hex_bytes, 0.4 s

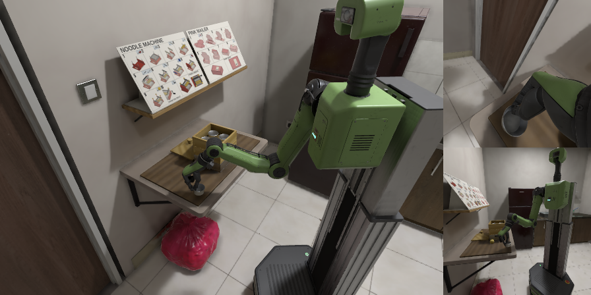R -133 762 785, 3 99 -15, -99 6 14, 0, tips 14 39 124, 17 50 125, 7 44 67, -10 41 59. Base. Camera 828, 0 57 82, 100 1 0

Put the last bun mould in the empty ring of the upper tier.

80A7FE7B4800800800FFF8008008008008008008008017D680080D7EE800800800
